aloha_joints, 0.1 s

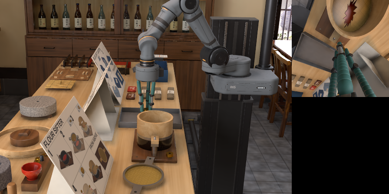R joints 51 18 26 117 -12 44 -159, 278 -421 129, 0 1 -100, 98 -18 -1, 27. Torso joints 768. Base. Camera 1997 -396 772, -95 -2 -32, -2 100 2
[0.885, 0.307, 0.449, 2.043, -0.202, 0.765, -2.774, 0.21, 0.768, 0.000, 0.000, 0.000]

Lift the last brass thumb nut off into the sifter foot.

[0.886, 0.331, 0.545, 2.007, -0.182, 0.681, -2.685, 0.15, 0.768, 0.000, 0.000, 0.000]
